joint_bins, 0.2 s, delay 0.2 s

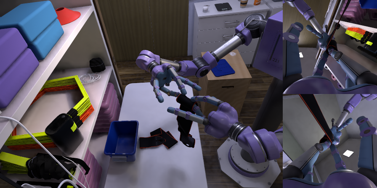R joints 55 15 70 141 -124 -34, 696 -135 561, 0 99 -14, -36 13 92, 0, tips 0 -9 182, 116 0 177, 1 11 183, -116 0 177. L joints 54 -5 74 116 -114 -37, 696 -56 559, 1 -99 -14, 37 14 -92, 0, tips 0 5 182, 115 0 177, 1 -15 183, -123 0 175. Camera 1078 303 1140, -30 -66 -69, -83 54 -15

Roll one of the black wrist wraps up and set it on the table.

131 127 122 127 126 202 0 128 128 128 128 128 128 128 128 128 128 128 128 131 129 123 128 128 200 0 128 128 128 128 128 128 128 128 128 128 128 128
